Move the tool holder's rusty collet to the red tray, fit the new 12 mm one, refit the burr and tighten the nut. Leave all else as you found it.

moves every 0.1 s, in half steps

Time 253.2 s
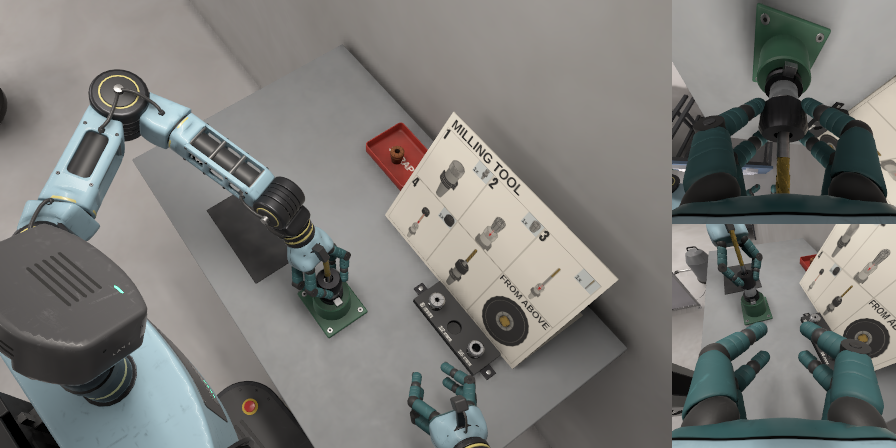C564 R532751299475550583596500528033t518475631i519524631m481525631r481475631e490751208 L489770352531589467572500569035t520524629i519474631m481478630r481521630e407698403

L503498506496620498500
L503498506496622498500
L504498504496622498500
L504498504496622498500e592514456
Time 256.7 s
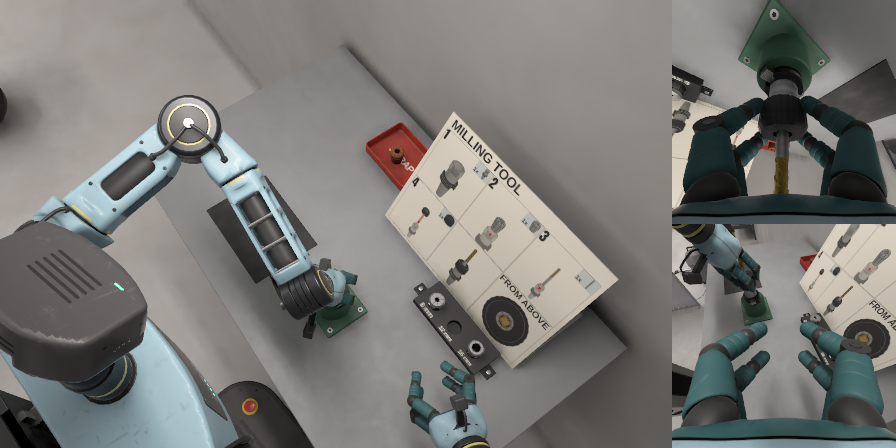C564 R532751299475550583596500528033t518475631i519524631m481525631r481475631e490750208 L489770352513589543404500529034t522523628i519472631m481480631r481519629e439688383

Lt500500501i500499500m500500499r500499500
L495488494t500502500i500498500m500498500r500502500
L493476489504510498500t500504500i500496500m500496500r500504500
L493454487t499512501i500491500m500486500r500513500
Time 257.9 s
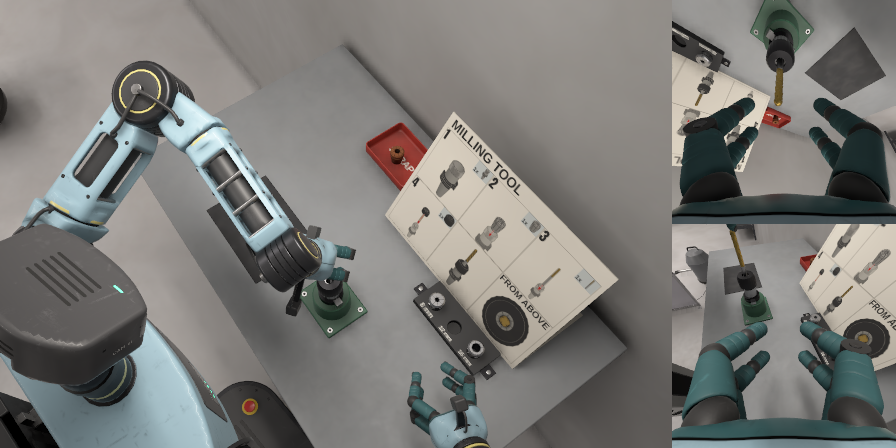C564 R532751299475550583596500528033t518475631i519524631m481525631r481475631e490750208 L487735352515590541405501532060t519538631i519462631m481461631r481538631e430673385

L460460589477486506500
L450480608473482508500
L445492620469480507500
L446498614471482510500
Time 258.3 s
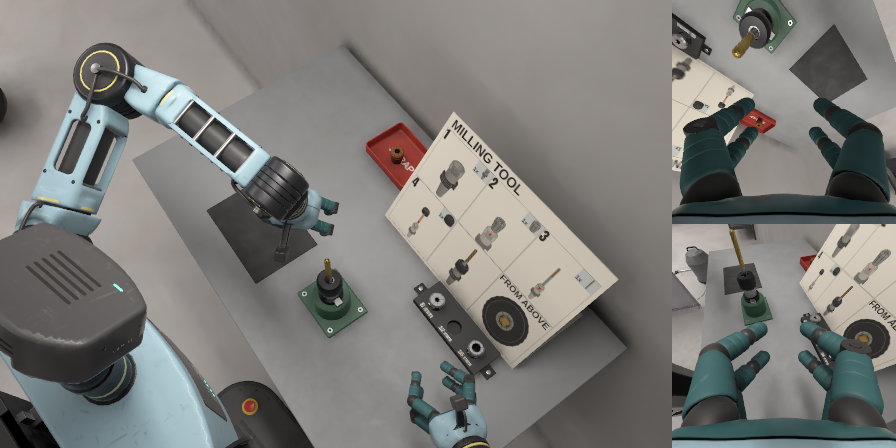C564 R532751299475550583596500528033t518475631i519524631m481525631r481475631e490750208 L479732370508596527403501523060t519538631i519462631m481462631r481538631e413675396

L453500600475484508500
L466500573481488506500
L480500540
hold
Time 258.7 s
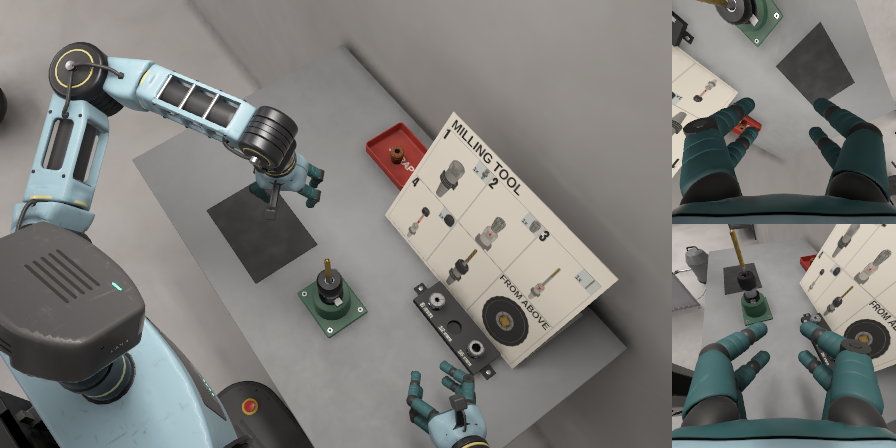C564 R532751300475550583596500528033t518475631i519524631m481525631r481475631e490750208 L473732381503599517401500517060t519538631i519462631m481462631r481538631e401680401

hold
hold
hold
L496500500
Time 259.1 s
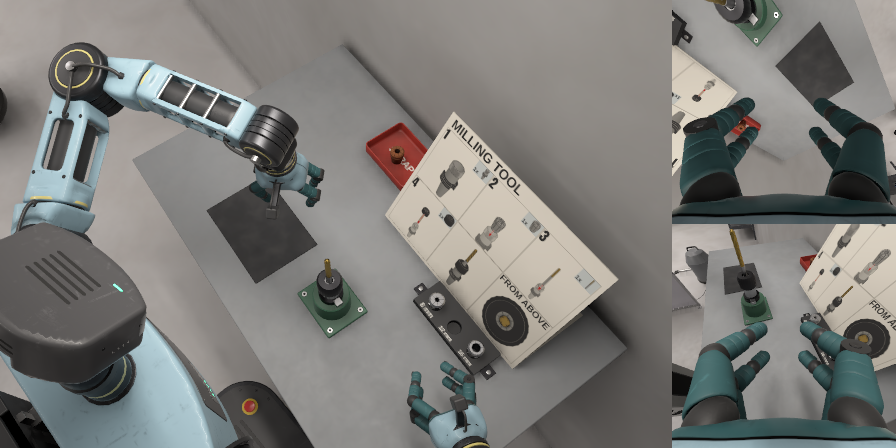C564 R532751299475550583596500528033t518475631i519524631m481525631r481475631e490750208 L474732381503599517401500517060t519538631i519462631m481462631r481538631e401680401

hold
hold
hold
hold
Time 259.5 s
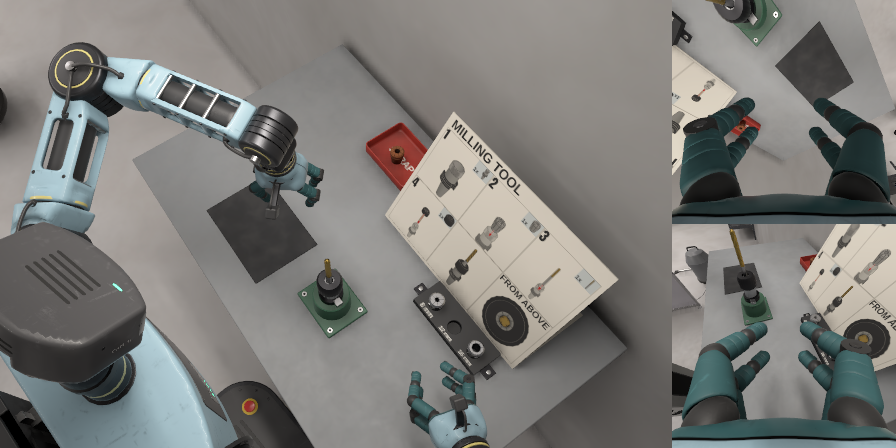C564 R532751299475550583596500528033t518475631i519524631m481525631r481475631e490750208 L473732381503598517401500516060t519538631i519462631m481462631r481538631e401680401

hold
hold
hold
hold
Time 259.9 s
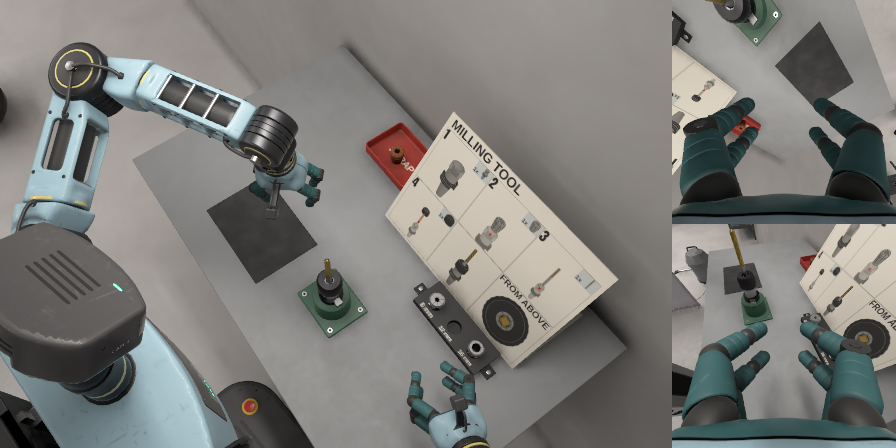C564 R532751299475550583596500528033t518475631i519524631m481525631r481475631e490750208 L473732381503598517401500516060t519538631i519462631m481462631r481538631e401680401

done
